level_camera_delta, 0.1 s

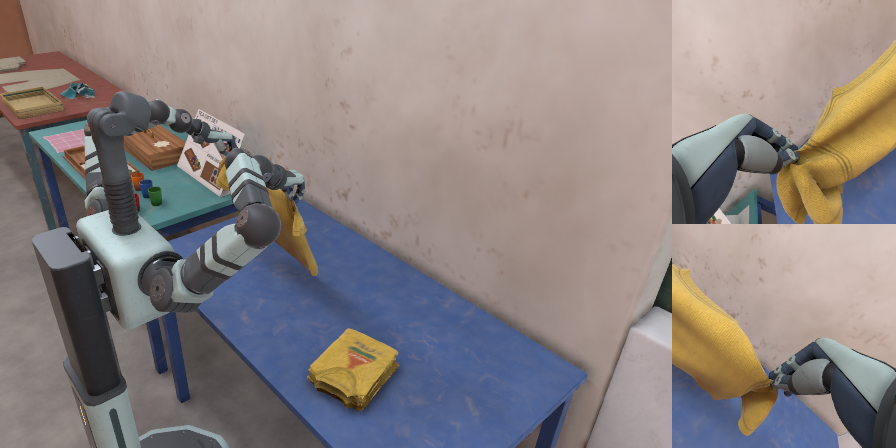R -114 712 1355, 4 95 32, 70 -25 67, 0, tips 10 36 105, 19 40 105, 3 43 107, -11 38 102. L -316 711 1599, 31 95 0, -77 25 -59, 0, tips 15 -36 104, 19 -45 106, 4 -39 105, -10 -38 102. Base. Camera 1151, 1 51 86, 100 -2 0

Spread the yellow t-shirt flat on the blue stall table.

R494504495500500501500t506531485i496484492m501488494r500500500 L494505496499500501500t504461472i496527485m501512492r500500500 B500500500
